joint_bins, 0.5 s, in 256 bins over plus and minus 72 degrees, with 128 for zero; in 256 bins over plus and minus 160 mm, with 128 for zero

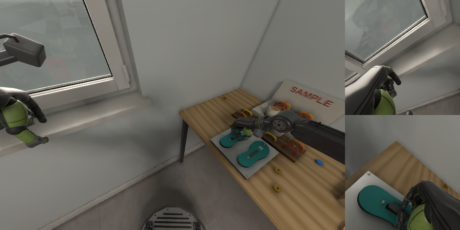R joints 60 76 -71 106 80 -45 1, 470 -329 43, 0 0 -100, 87 50 -1, 2, tips 18 33 107, 19 56 108, 7 45 63, -10 43 56, -22 42 51. L joints 162 70 -107 141 108 -115 101, 262 299 333, 0 0 -100, -77 -64 0, 38, tips 15 -10 115, 15 -84 116, 6 -44 74, -10 -40 66, -21 -39 59. Torso joints 369. Base. Head 1 44. Camera 102 1 542, 72 1 -70, 2 -100 0

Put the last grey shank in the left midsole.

128 126 128 125 133 127 121 0 128 128 128 128 128 128 128 128 128 128 128 128 128 128 128 128 128 128 128 128 128 128 101 128 128 128 128 128 128 128 128 128 128 128 128 128 128 128 128 128 128 128 128 128
